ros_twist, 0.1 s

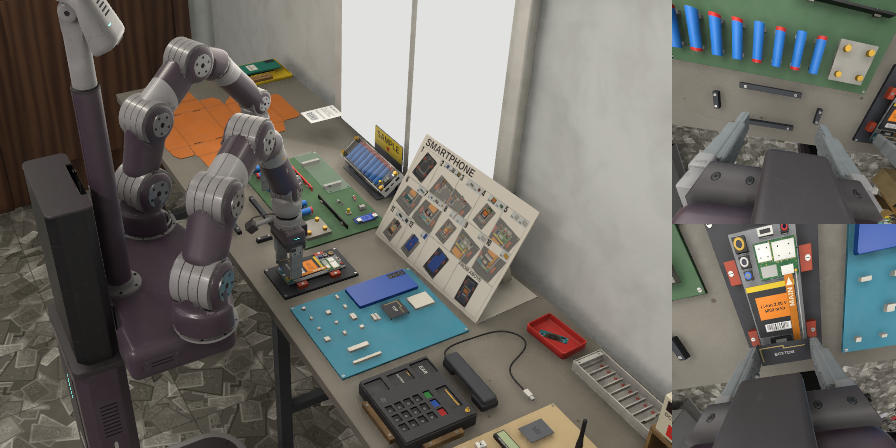R 362 72 47, 0 0 -100, 1 -100 0, 71. L 407 349 134, 0 0 -100, 0 -100 0, 94. Base. Camera -323 -1472 1354, 38 72 -58, 89 -46 0

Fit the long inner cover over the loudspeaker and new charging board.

right_twist: {linear: {x: 0.000, y: 0.000, z: -0.050}, angular: {x: 0.00, y: 0.00, z: 0.00}}
right_gripper: {position: 0.061}
left_twist: {linear: {x: 0.000, y: 0.000, z: 0.000}, angular: {x: 0.00, y: 0.00, z: 0.00}}
left_gripper: {position: 0.094}
cmd_vel: {linear: {x: 0.000, y: 0.000}, angular: {z: 0.00}}
